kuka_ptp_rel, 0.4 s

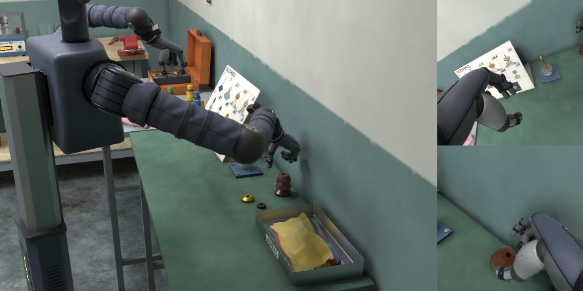R joints 61 37 -78 88 40 -53 70, 633 -127 111, 2 26 -97, 100 -7 0, 42, tips 15 7 124, 15 86 125, 6 43 74, -10 40 67, -21 39 60. L joints 117 64 -98 139 75 -80 77, 422 198 363, 0 -5 -100, -100 0 0, 33, tips 16 -22 125, 24 -71 126, 6 -71 126, -10 -40 66, -22 -39 59. Torso joints 817. Base. Camera -378 -1454 843, 47 80 -37, 86 -51 -2

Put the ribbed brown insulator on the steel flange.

R: PTP_REL {A1 -0.93, A2 0.78, A3 0.11, A4 -0.86, A5 -0.97, A6 0.95, A7 0.19}
R: GRIP(42.9)
L: GRIP(33.5)
